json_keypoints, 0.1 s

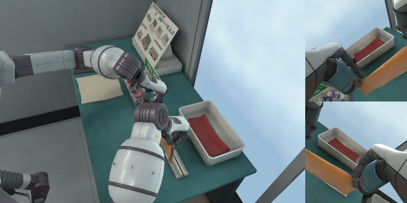R 748 -216 223, -1 0 -100, 100 10 0, 0, tips 22 49 152, 29 67 153, 6 69 154. L 750 -16 229, 0 0 -100, -100 7 0, 0, tips 25 -44 153, 37 -59 154, 6 -55 152. Base. Camera 457 -675 968, 28 65 -70, 93 -36 4
{"right": {"points": [748.8, -216.9, 343.1, 738.2, -217.4, 223.1, 758.2, -215.4, 223.0], "thumb": [21.9, 49.1, 151.7], "index": [28.6, 67.4, 153.4], "middle": [6.4, 68.7, 153.5]}, "left": {"points": [749.7, -16.7, 349.0, 739.8, -15.7, 229.0, 759.8, -17.0, 229.0], "thumb": [24.5, -43.7, 152.7], "index": [37.1, -59.3, 153.6], "middle": [5.6, -55.0, 151.6]}, "base": [0.0, 0.0, 0.000]}

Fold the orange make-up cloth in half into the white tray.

{"right": {"points": [776.6, -214.5, 347.1, 766.6, -215.1, 227.1, 786.5, -213.1, 227.1], "thumb": [24.7, 73.2, 141.6], "index": [28.8, 51.5, 146.3], "middle": [6.8, 60.2, 149.5]}, "left": {"points": [775.8, -14.3, 352.0, 766.8, -13.6, 232.0, 786.7, -14.9, 232.1], "thumb": [24.1, -69.1, 143.0], "index": [29.2, -45.1, 146.7], "middle": [6.4, -51.2, 149.3]}, "base": [-0.1, 0.0, 0.000]}
